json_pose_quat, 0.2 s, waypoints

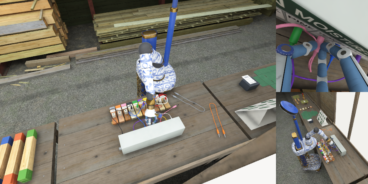R 506 -238 66, 51 -20 -83, -5 -98 20, 3, tips 0 -19 144, 5 2 148, -4 3 146. Base. Camera 962 -458 1092, -61 18 -77, 31 95 -3
{"arm": {"position": [0.506, -0.238, 0.066], "rotation": [0.103, 0.958, 0.000, 0.268], "gripper": 0.003, "thumb": [0.000, -0.019, 0.144], "index": [0.005, 0.002, 0.148], "middle": [-0.004, 0.003, 0.146]}, "base": [0.000, 0.000, 0.000]}

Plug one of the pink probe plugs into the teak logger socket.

{"arm": {"position": [0.505, -0.238, 0.066], "rotation": [0.103, 0.958, 0.001, 0.268], "gripper": 0.017, "thumb": [0.000, -0.035, 0.143], "index": [0.011, 0.007, 0.147], "middle": [-0.010, 0.006, 0.146]}, "base": [0.000, 0.000, -0.001]}
